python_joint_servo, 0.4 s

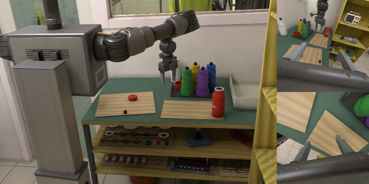R joints 102 47 -122 96 -67 6 -93, 521 -397 178, -1 0 -100, 77 -64 0, 75. L joints 72 45 -112 130 13 -7 -122, 399 14 279, 18 -97 -18, -98 -18 0, 96. Torso joints 926. Base. Camera -1033 -645 830, 88 25 -41, 24 -97 -7
right.servo_j([1.781, 0.828, -2.126, 1.673, -1.165, 0.105, -1.628])
right.gripper.move(0.075)
left.servo_j([1.252, 0.792, -1.963, 2.267, 0.222, -0.120, -2.123])
left.gripper.move(0.096)
torso.move(0.926)
base.move(0.000, 0.000, 0.000)

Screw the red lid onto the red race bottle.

right.servo_j([1.675, 0.550, -2.109, 1.582, -1.090, 0.089, -1.836])
